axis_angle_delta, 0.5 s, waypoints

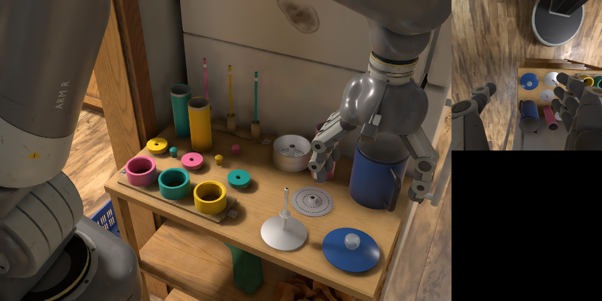R 464 -288 336, -1 0 -100, -12 99 0, 118, tips 0 -74 176, 30 67 178, 0 67 178, -30 67 178. Base. Camera -95 -447 823, 61 48 -62, 60 -80 -3

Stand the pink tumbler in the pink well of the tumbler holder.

position: 9.5 6.2 -4.0; rotation: -0.01 -0.07 1.00 8.1; gripper: 8.6; thumb: 0.0 1.6 0.0; index: 0.0 -1.6 0.0; middle: 0.0 -1.6 0.0; ring: 0.0 -1.6 0.0
base: 0.0 0.0 0.0
